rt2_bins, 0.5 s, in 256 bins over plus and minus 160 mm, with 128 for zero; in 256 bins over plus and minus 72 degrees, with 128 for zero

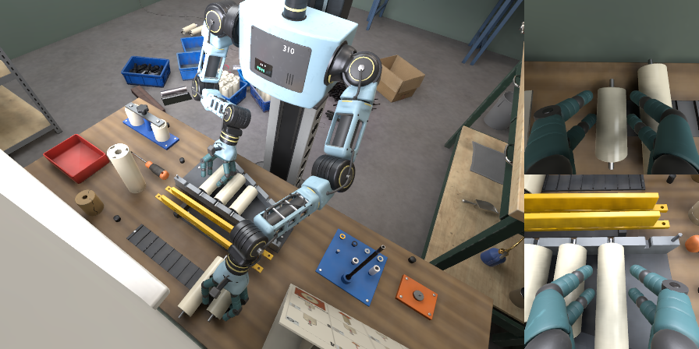R 388 -40 816, 58 0 -81, 0 -100 0, 49, tips 19 -33 131, 19 32 131, -19 32 132, -19 -32 131. L 680 224 802, 53 0 -85, 1 -100 0, 49, tips 19 32 131, 19 -33 131, -19 -29 131, -19 30 131. Base. Camera 767 350 1555, -53 -29 -80, -56 83 7

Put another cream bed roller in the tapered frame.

0 128 128 128 128 128 128 142 128 128 128 128 128 128 128 128 128 128 128 128 128 128 128 128 128 128 143 128 128 128 128 128 128 128 133 130 128 124 130 128 128 128
